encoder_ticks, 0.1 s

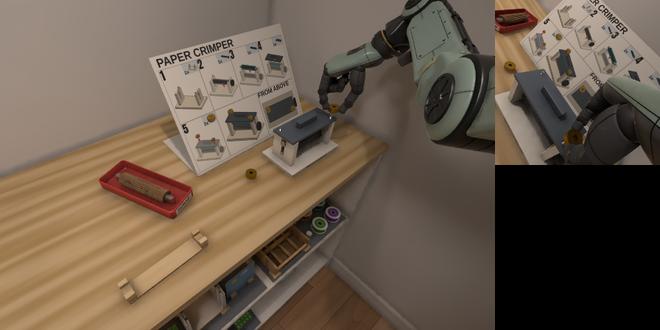R joints 19 42 56 36 -91 -77, 728 -94 139, 0 0 -100, 48 88 0, 13, tips 20 33 149, 21 76 150, 8 54 76, -13 52 67. Torso joints 740. Base. Camera 123 191 513, 72 -7 -69, -8 -100 2
2266,2524,2689,2460,1013,1167,13,20,33,149,21,76,150,8,54,76,-13,52,67,740,0,0,2048

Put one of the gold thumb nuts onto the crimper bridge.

2265,2521,2689,2459,1017,1166,0,21,44,146,23,64,147,8,53,76,-13,52,67,740,0,0,2048
